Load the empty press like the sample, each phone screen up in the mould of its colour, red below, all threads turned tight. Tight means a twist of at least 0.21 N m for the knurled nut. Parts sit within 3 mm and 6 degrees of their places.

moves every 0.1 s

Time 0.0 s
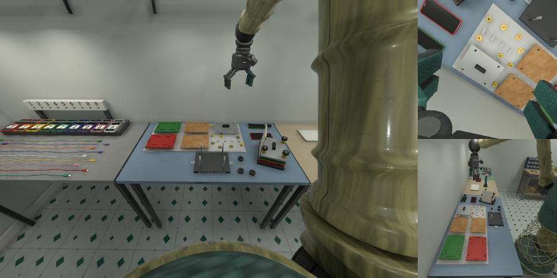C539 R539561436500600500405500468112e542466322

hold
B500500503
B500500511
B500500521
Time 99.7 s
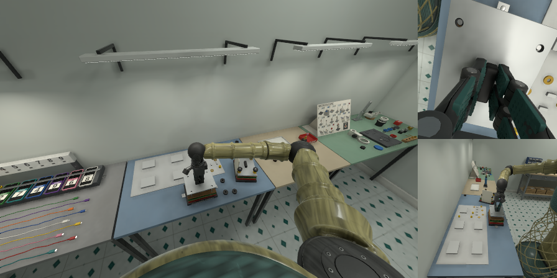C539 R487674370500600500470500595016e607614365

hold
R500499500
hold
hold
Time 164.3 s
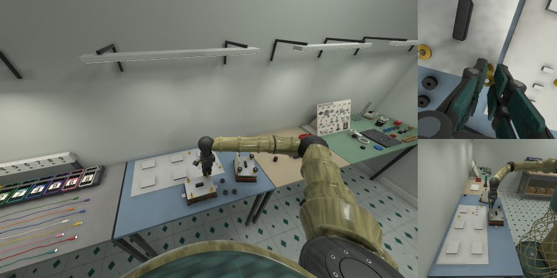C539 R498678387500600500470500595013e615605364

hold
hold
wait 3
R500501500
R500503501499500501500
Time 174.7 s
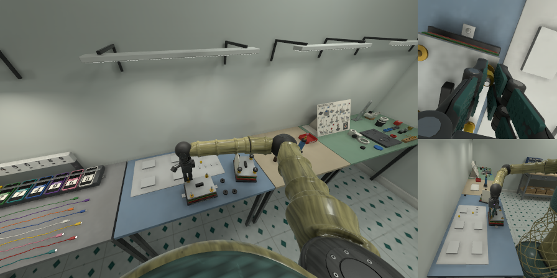C539 R469679378500600500470500596012e589610374

R498500498e499504499
hold
R500500499
hold
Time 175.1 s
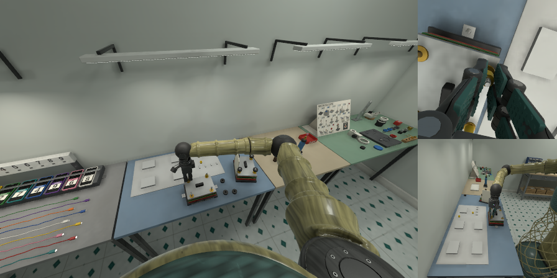C539 R469680378500600500470500596012e589611373

R500501500
R500502500
R500503500
R500503500
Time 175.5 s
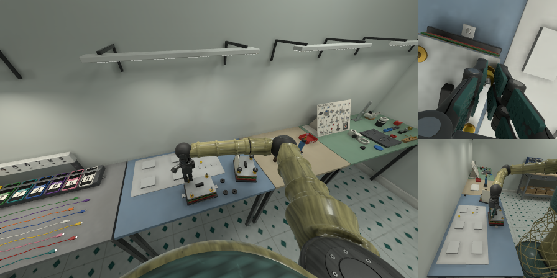C539 R469681378500600500470500596012e589611373

R499504500
R499504500
R500503499500500500515
R500502499
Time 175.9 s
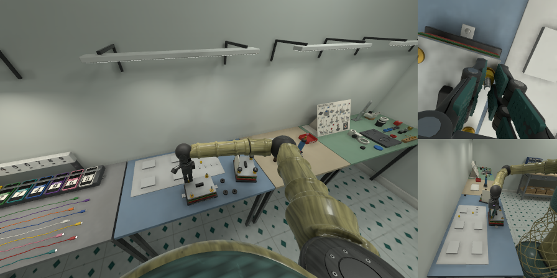C539 R469682378500600500470500596022e589612373

hold
hold
hold
hold
R500492500
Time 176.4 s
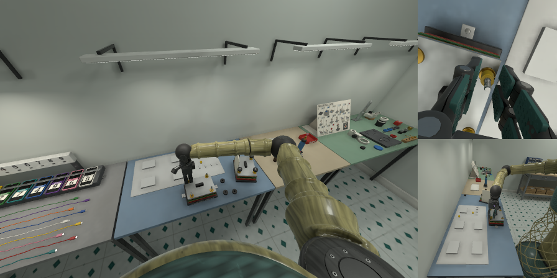C539 R469682378500600500470500596027e589612373

R500483501
R501476506500503500500e502491502
R504476514500506500500e504492501
R510487528500510500500
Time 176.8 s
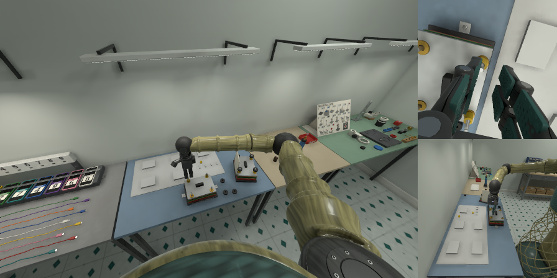C539 R470672383500600500477500597027e590608374

R514501540500514500500
R515512544500517500500
R514518544500517500500e504507497
R514521543500516500500e501510497
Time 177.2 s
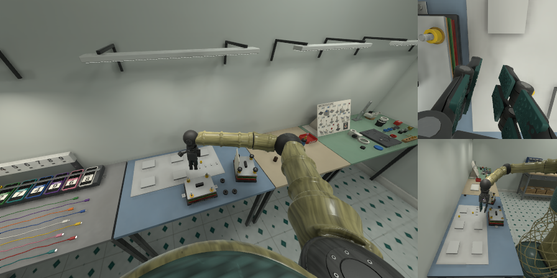C539 R477678402500600499501501600027e593608373

R515521543500516500500e500508498
R514520542501516500500e498506499
R513519540501515499500e496507499
R511517534501513499500
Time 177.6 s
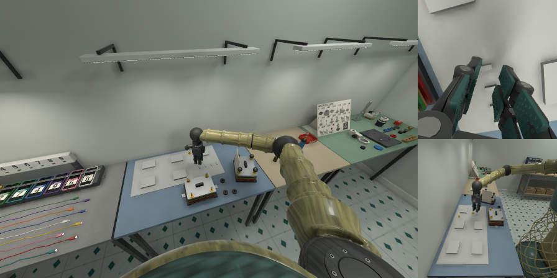C539 R483687421501600499525501597027e592611372

R509514527501510500500
R506510520501507500500
R504506513501505500500
R502503506
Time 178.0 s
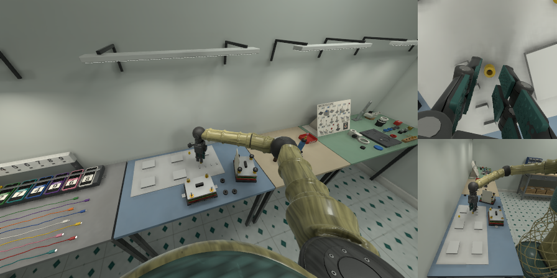C539 R486691429500600499535501594027e590613372

R501501502501501500500
hold
hold
R499507500
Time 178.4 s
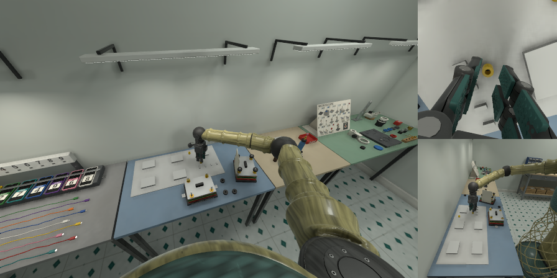C539 R486691429500600500535500594027e590613372

R499515501
R500516500
R500513500
R500507500
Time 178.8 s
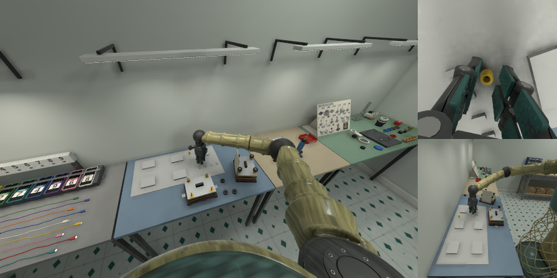C539 R486698429501600500535500594027e589615372

R499502499
hold
R499500499500500500473
hold
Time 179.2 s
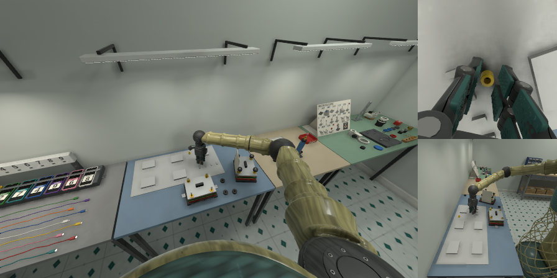C539 R486698429500600500535500594018e589615372

hold
R500499500
hold
hold
hold
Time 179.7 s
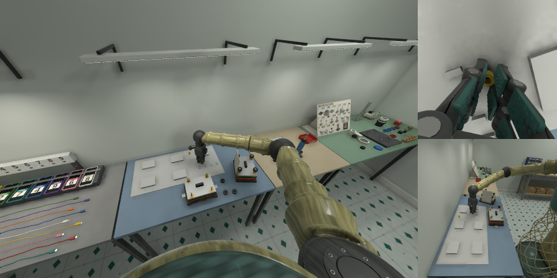C539 R486698429500600500535500594013e589615372

R499491498e503500499
R499482494
R498477484
R497474474
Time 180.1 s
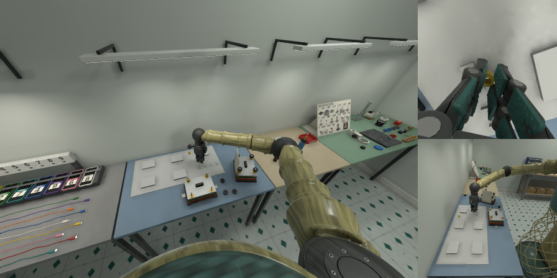C539 R485690424500600500535500594013e591613372

R495472464
R494471457e514493497
R494471453e512494497
R494472452e510493498
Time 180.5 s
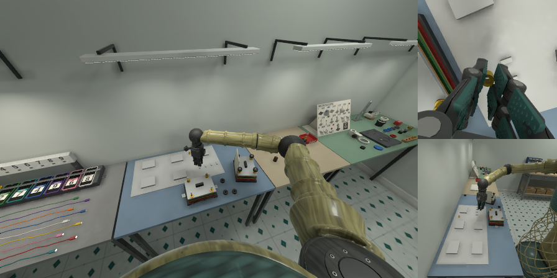C539 R483677405500600501535499594013e597610371

R493475450e507494499
R493481448e504498499
R492487446e501499500
R492493445e499503500
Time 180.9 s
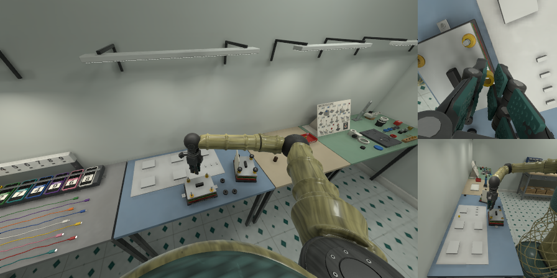C539 R480670382500600501535499594013e600608370

R492497446e496506500
R493500447e494508500
R493500454e493507501
R494501462e492507501
